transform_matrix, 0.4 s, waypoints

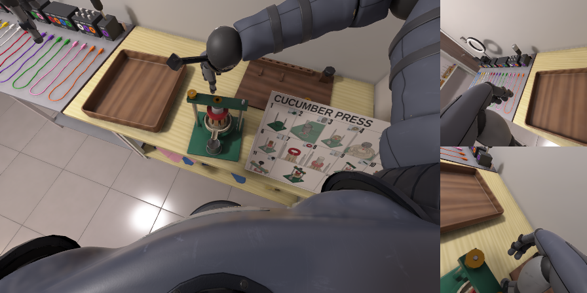R 517 -68 217, 0 0 -100, 100 3 0, 40, tips 14 19 124, 24 74 126, 7 74 125, -10 41 66, -22 40 59. L 552 269 430, 1 0 -100, -97 -26 0, 96, tips 15 12 123, 21 -106 124, 4 -106 125, -13 -107 122, -28 -104 102. Base. Head -12 66. Camera 108 -12 654, 40 -8 -91, -21 -98 0
right matrix: -0.033 0.999 0.004 0.517 0.999 0.033 -0.001 -0.068 -0.001 0.004 -1.000 0.217; gripper: 0.040; thumb: 0.014 0.019 0.124; index: 0.024 0.074 0.126; middle: 0.007 0.074 0.125; ring: -0.010 0.041 0.066; little: -0.022 0.040 0.059
left matrix: 0.260 -0.966 0.005 0.552 -0.966 -0.260 -0.001 0.269 0.003 -0.005 -1.000 0.430; gripper: 0.096; thumb: 0.015 0.012 0.123; index: 0.021 -0.106 0.124; middle: 0.004 -0.106 0.125; ring: -0.013 -0.107 0.122; little: -0.028 -0.104 0.102
base: 0.000 0.000 0.000
head: -0.210 1.153

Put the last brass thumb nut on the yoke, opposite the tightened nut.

right matrix: -0.479 0.878 0.005 0.524 0.878 0.479 -0.003 -0.097 -0.005 0.003 -1.000 0.206; gripper: 0.041; thumb: 0.015 0.019 0.124; middle: 0.006 0.074 0.125; ring: -0.010 0.041 0.065; little: -0.021 0.040 0.059
left matrix: 0.260 -0.966 0.005 0.552 -0.966 -0.260 -0.001 0.269 0.002 -0.005 -1.000 0.431
